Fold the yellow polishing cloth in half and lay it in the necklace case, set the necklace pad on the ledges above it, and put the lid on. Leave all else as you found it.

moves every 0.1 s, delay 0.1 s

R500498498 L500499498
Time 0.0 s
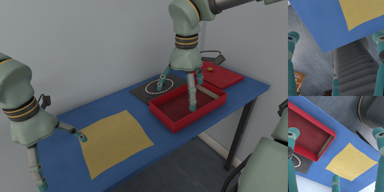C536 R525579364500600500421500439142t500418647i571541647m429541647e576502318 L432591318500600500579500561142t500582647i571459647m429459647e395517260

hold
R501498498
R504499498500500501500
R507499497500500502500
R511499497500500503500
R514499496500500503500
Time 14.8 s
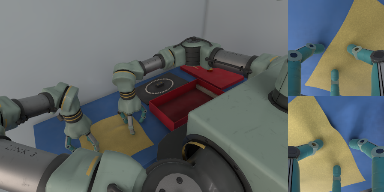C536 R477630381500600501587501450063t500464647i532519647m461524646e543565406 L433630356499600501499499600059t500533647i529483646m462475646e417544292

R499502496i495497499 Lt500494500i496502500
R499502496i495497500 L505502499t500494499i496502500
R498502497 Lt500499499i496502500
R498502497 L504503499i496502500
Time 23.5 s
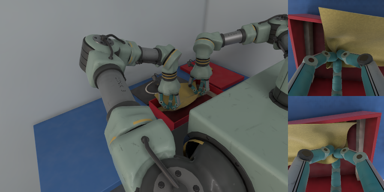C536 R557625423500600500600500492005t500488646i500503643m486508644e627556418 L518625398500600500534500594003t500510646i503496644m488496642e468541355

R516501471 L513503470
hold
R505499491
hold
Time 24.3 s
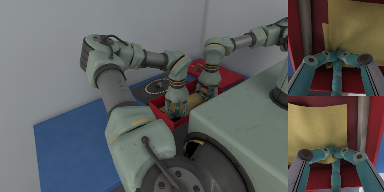C536 R563627414500600500600500492005t500488646i500503643m486508644e633558416 L524626389500600500534500594003t500510646i503496644m488496642e468541355

R492481500t500488500i518508503m492505501 L499486504t500527502i528486505m477483506
R489468502t500477500i530515503m483510502 L500475508t500541501i541479504m464476505
R486456503t500474501i532517504m480511503 L500465510t500544500i544476502m466479503
R482447508500501500500t500485501i520511502m487508502 L497453507t500526498
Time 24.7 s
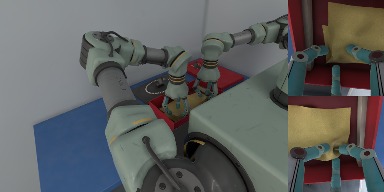C536 R561621415500600500600500491035t500472646i519511646m477513646e631555416 L524622391500600500533500594062t500541648i530483649m464479648e469539355

R476446516500503500500t500495500 L492448502500498500500i514492498
R462459528500507500500i502501500m499501500 L481454496500491500500
R450476539500510500500 L470466493500483500500
R440490546500512500500 L458479490500476500500
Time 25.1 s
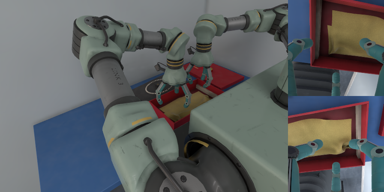C536 R552606421500600500599500487058t500463647i532518647m468519647e624547418 L521607391499600500529500596100t500558646i550471647m450471646e468529351

R437496550501512500500 L449487489500472500500
R436498551501512500500 L444491487499470500500
R437499550501512500500 L443492486500469500500
R439502549501513500500 L443492485500469500500
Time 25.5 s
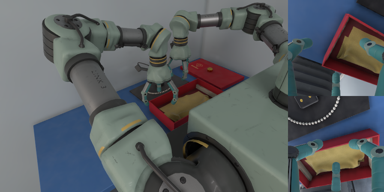C536 R531604437500600499596499474058t500463647i532518647m468519647e603545422 L504602388500600500498500600100t500558646i550471647m450471646e456526343

R442507546502513500500 L444492486500470500500e465496467
R454521537 L446493487500471500500
R467535526502505500500 L449493488500473500500
R483541514 L457494489500477500500
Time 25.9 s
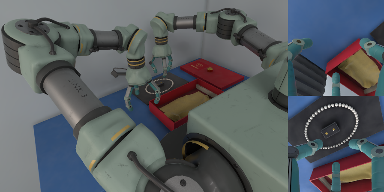C536 R513608450501600499592499462058t500463647i532518647m468519647e579547420 L486600383500600500464500593100t500558646i550471647m450471646e444524332

R493539506501501501500 L466494491499481500500
R499526501 L479496494499488500500
hold
L497499498
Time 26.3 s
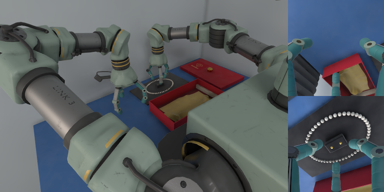C536 R510619453500600500592500460058t500463647i532518647m468519647e572555420 L476599380501600499446501584100t500558646i550471647m450471646e438524323

R501500499
hold
L500499499
hold
hold
R500498498 L500499498
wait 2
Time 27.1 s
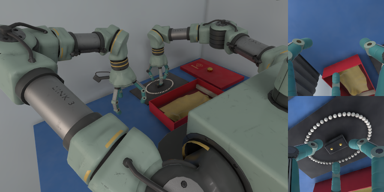C536 R510620453500600500592500460058t500463647i532518647m468519647e573556420 L475599380501600499446501584100t500558646i550471647m450471646e437524323

L500499499
hold
hold
L515500506499491500500
L531501514499482500500
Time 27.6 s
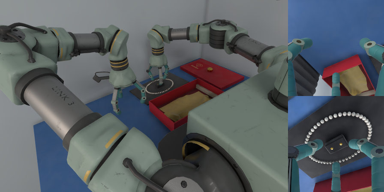C536 R510620453500600500592500460058t500463647i532518647m468519647e572556420 L475599380501600499445501584100t500558646i550471647m450471646e437524323

L548503522498473501500
L557504527497468501500
L561504529496465501500
L562504529496464500500
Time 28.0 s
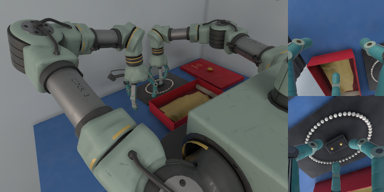C536 R510620453500600500592500461058t500463647i532518647m468519647e572556420 L489600388501600497423503564100t500558646i550471647m450471646e446525333

L562505528497463500500
L561505528497463500500
L558506527497463500500
L554510525497465500500
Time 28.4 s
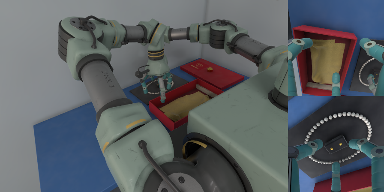C536 R510620453500600500592500461058t500463647i532518647m468519647e572556420 L509602398502600493404504527100t500558646i550471647m450471646e462528348

L545523520498472500500
R500499498 L535539515499481500500
L521550509500489500500
L510554504
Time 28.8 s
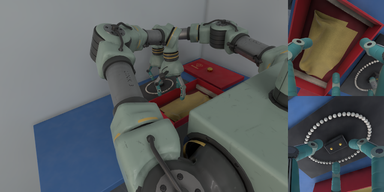C536 R510620453500600500592500460058t500463647i532518647m468519647e572556420 L523611406505599491400504497100t500558646i550471647m450471646e476536357

L503547500
L501536498
L500521498
L500510498
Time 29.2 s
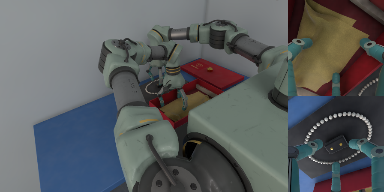C536 R510620453500600500592500461058t500463647i532518647m468519647e572556420 L525626407505599491400504494100t500558646i550471647m450471646e478546360

hold
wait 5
L499498498
hold
hold
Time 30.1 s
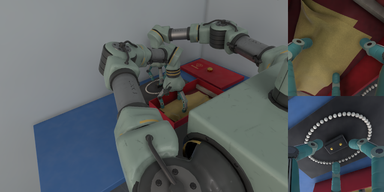C536 R510620453500600500592500460058t500463647i532518647m468519647e572556420 L525628407505599491400505495100t500558646i550471647m450471646e478548361

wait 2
L500500498
hold
L500501498
L500501499
L500501499
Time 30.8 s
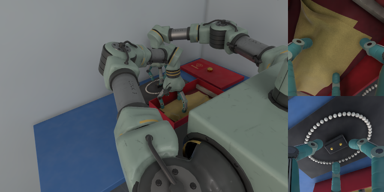C536 R510620453500600500592500461058t500463647i532518647m468519647e572556420 L525628406505599491400505495100t500558646i550471647m450471646e478548361

L500501498
L501500496
L502500494
L503500492
L504499491m501499501
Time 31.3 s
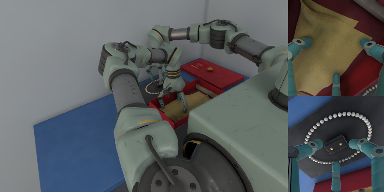C536 R510620453500600500592500460058t500463647i532518647m468519647e572556420 L525628406505600492400505494100t500558646i550471647m449472646e477548360

L505499490499501500500
L505499490m502499501
L504499490
L504499491m503499500
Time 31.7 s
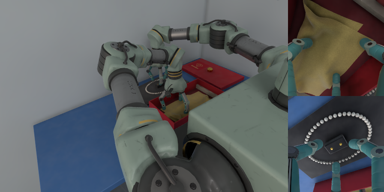C536 R510620453500600500592500461058t500463647i532518647m468519647e572556420 L527628404505600492400505495101t500558646i550471647m448471647e477548360

hold
Lm503500500
hold
hold
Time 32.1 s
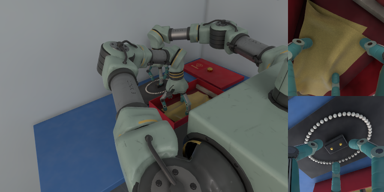C536 R510620453500600500592500460058t500463647i532518647m468519647e572556420 L528628402505599491400505495100t500558646i550471647m450470647e477548360

Lm502501500
hold
L500499498500500499500m501501500
L499500498501500497500
L500500497502500497500
L500499496
